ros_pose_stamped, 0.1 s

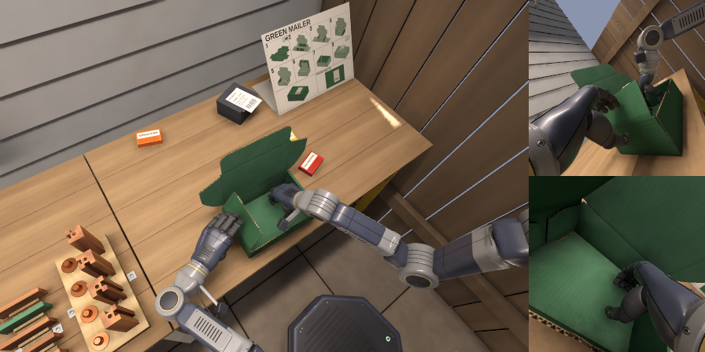R 547 -16 18, 0 0 -100, 100 -8 0, 47, tips 15 16 125, 21 78 125, 4 78 125, -13 78 121, -27 80 109. L 559 162 102, 23 -74 -64, -20 60 -77, 57, tips 15 -10 125, 21 -81 125, 4 -83 126, -12 -83 122, -28 -86 110. Base. Camera 330 335 896, 33 -39 -86, -67 -74 7
right_pose: {position: {x: 0.5470, y: -0.0159, z: 0.0177}, orientation: {x: -0.736, y: -0.677, z: 0.001, w: 0.001}}
right_gripper: {position: 0.0466}
right_thumb: {thumb_x: 0.0146, thumb_y: 0.0163, thumb_z: 0.1248}
right_index: {index_x: 0.0208, index_y: 0.0780, index_z: 0.1252}
right_middle: {middle_x: 0.0041, middle_y: 0.0779, middle_z: 0.1253}
right_ring: {ring_x: -0.0128, ring_y: 0.0778, ring_z: 0.1215}
right_little: {little_x: -0.0272, little_y: 0.0803, little_z: 0.1093}
left_pose: {position: {x: 0.5591, y: 0.1618, z: 0.1017}, orientation: {x: -0.139, y: 0.893, z: -0.422, w: 0.063}}
left_gripper: {position: 0.0569}
left_thumb: {thumb_x: 0.0151, thumb_y: -0.0104, thumb_z: 0.1246}
left_index: {index_x: 0.0208, index_y: -0.0815, index_z: 0.1254}
left_middle: {middle_x: 0.0039, middle_y: -0.0830, middle_z: 0.1255}
left_ring: {ring_x: -0.0125, ring_y: -0.0830, ring_z: 0.1219}
left_little: {little_x: -0.0276, little_y: -0.0857, little_z: 0.1095}
base: {forward: 0.0000, left: 0.0000, turn_left: 0.000}

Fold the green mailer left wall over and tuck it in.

right_pose: {position: {x: 0.5463, y: -0.0158, z: 0.0130}, orientation: {x: -0.736, y: -0.677, z: 0.001, w: 0.000}}
right_gripper: {position: 0.0465}
right_thumb: {thumb_x: 0.0170, thumb_y: 0.0161, thumb_z: 0.1247}
right_index: {index_x: 0.0207, index_y: 0.0779, index_z: 0.1253}
right_middle: {middle_x: 0.0036, middle_y: 0.0779, middle_z: 0.1253}
right_ring: {ring_x: -0.0128, ring_y: 0.0778, ring_z: 0.1214}
right_little: {little_x: -0.0273, little_y: 0.0804, little_z: 0.1093}
left_pose: {position: {x: 0.5615, y: 0.1402, z: 0.0940}, orientation: {x: -0.110, y: 0.912, z: -0.393, w: 0.049}}
left_gripper: {position: 0.0577}
left_thumb: {thumb_x: 0.0151, thumb_y: -0.0105, thumb_z: 0.1247}
left_index: {index_x: 0.0204, index_y: -0.0829, index_z: 0.1255}
left_middle: {middle_x: 0.0040, middle_y: -0.0825, middle_z: 0.1258}
left_ring: {ring_x: -0.0124, ring_y: -0.0832, ring_z: 0.1219}
left_little: {little_x: -0.0276, little_y: -0.0856, little_z: 0.1096}
base: {forward: 0.0002, left: 0.0000, turn_left: 0.000}
